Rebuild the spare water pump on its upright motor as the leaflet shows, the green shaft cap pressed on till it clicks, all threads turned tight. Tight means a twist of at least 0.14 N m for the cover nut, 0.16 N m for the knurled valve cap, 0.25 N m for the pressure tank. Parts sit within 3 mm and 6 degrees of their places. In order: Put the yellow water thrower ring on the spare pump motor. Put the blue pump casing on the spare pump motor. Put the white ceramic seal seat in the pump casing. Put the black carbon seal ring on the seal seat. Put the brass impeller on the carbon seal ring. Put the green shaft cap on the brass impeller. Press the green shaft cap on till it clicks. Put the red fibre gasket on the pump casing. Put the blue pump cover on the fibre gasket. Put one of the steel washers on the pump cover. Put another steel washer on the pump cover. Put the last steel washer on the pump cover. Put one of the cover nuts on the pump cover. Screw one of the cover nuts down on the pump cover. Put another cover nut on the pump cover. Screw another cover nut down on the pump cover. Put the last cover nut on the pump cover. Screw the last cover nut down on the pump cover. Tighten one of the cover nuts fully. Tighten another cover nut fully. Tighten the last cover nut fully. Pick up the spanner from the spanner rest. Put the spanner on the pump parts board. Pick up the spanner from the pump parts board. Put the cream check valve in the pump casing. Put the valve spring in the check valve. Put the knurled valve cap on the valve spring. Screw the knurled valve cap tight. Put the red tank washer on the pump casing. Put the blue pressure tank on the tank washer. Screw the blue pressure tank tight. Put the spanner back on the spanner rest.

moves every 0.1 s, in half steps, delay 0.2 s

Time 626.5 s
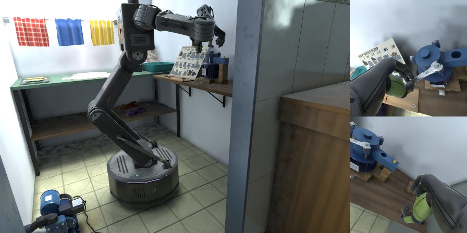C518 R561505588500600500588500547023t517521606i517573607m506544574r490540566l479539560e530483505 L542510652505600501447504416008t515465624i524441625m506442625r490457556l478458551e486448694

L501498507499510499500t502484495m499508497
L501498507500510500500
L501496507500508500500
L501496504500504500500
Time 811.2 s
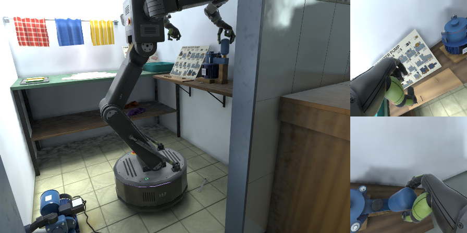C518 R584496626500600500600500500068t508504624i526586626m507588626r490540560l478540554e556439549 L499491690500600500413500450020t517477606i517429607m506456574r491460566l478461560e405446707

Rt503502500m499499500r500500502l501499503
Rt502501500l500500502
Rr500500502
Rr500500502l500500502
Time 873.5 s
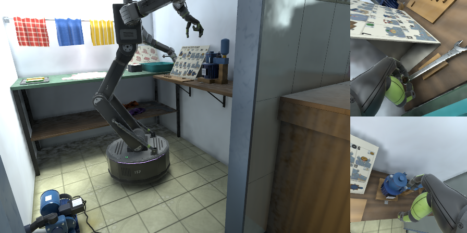C518 R533483648500600500599500512071t514504624i523590625m506590625r491540566l479539560e504432568 L508562796516598510448500585006t518468606i518439608m507455563r490457556l478458551e434482777

hold
L499502499500502500500
L501508499
L503510497
L500508497
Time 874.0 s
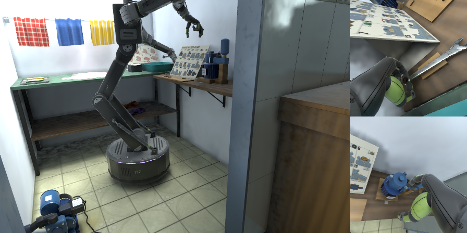C518 R533483648500600500599500512071t514504624i523590625m506590625r491540566l479539560e504432568 L508563796516598509449500586006t518468606i518439608m507455563r490457556l478458551e435483776

L500508497
L499506499
L499502499
hold
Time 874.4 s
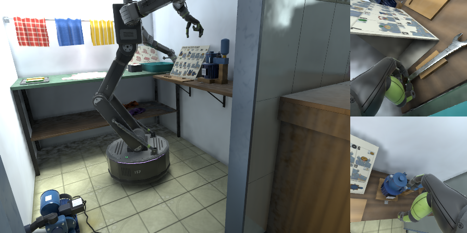C518 R533483648500600500599500512071t514504624i523590625m506590625r491540566l479539560e504432568 L508566796516598509449500586006t518468606i518439608m507455563r490457556l478458551e437485775

hold
hold
L499500499
L499502499
L500504497t499498499i501507497
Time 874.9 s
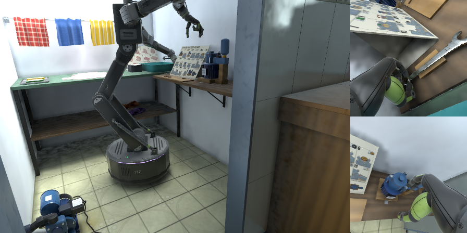C518 R533483648500600500599500512071t514504624i523590625m506590625r491540566l479539560e504432568 L508566796516598509449500586006t518468606i518439608m507455563r490457556l478458551e437485775

L499502496
L497500497
hold
hold
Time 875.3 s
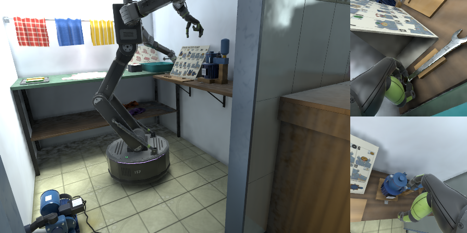C518 R533483648500600500599500512071t514504624i523590625m506590625r491540566l479539560e504432568 L508567796516598509449500586006t517468606i518439608m507455563r490457556l478458551e438486774

Lt500498499i501505498
Lt500499499i500502499
Lt500501500i500499500
Lt500503500i500497500
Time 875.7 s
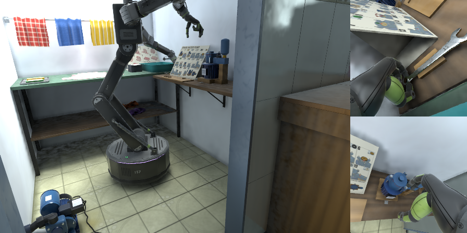C518 R533483648500600500599500512071t514504624i523590625m506590625r491540566l479539560e504432568 L508567796516598509449500586006t517468606i518439608m507455563r490457556l478458551e438486774

Lt500506500i500495500
Lt500508500i499491500m500501505r500500503l500502504
Lm500502507r500501504l500501503
Li499496500m500502507r500503505l501502506
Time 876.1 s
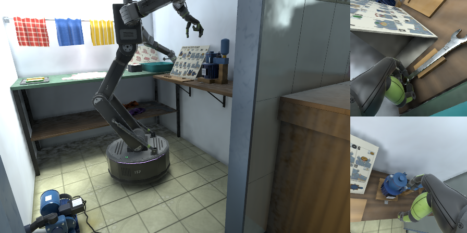C518 R533483648500600500599500512071t514504624i523590625m506590625r491540566l479539560e504432568 L508567796516598509449500586012t517472606i518435608m507455563r490457556l478458551e438486774

Lm499500506r500502506
Lm499500504l500500503
Lm500500503r500499503l500500502
Lm500500502r500500502l500500502
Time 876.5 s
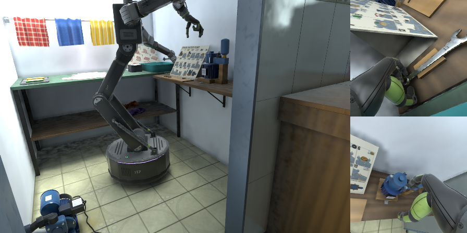C518 R533483648500600500599500512071t514504624i523590625m506590625r491540566l479539560e504432568 L508567796516598509449500586019t517477606i517429608m506456572r490460564l479460557e438486774

hold
L499494499
L499486499
L497476497
L496470498500500503500
